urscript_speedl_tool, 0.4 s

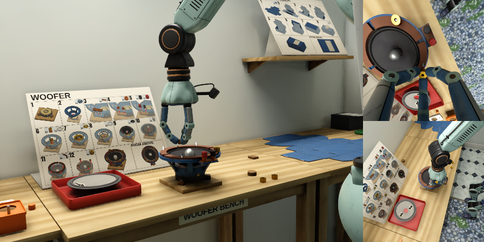R -7 175 943, 1 100 0, -48 1 -88, 11, tips 0 -15 146, 11 6 146, -12 6 146. Base. Camera 321, 0 14 99, 100 3 0

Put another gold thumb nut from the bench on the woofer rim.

speedl(in_tool([0.000, 0.002, 0.014, 0.00, 0.00, 0.00]), a=5)
rq_move(255)
set_thumb([0.000, 0.000, 0.000])
set_index([0.000, 0.000, 0.000])
set_middle([0.000, 0.000, 0.000])
set_base([0.000, 0.000, 0.000])
